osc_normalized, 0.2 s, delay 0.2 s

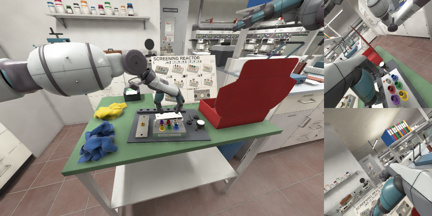R 650 -362 453, 78 57 -26, 62 -75 24, 119, tips 21 -14 152, 30 130 154, 6 130 155. L 679 -132 122, 12 -11 -99, 10 99 -10, 49, tips 21 -22 153, 33 -92 155, 9 -92 154. Camera 265 -17 404, 83 -16 -54, -19 -98 0

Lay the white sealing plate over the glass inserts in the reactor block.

[0.000, 0.000, 0.000, 0.000, 0.000, 0.000, -1.00, 0.000, 0.000, 0.000, 0.000, 0.000, 0.000, 0.000, 0.000, 0.000, 0.054, -0.010, -0.005, -0.006, 0.021, 0.220, 0.26, 0.000, -0.004, 0.003, 0.000, 0.000, 0.003, 0.000, 0.000, 0.000]
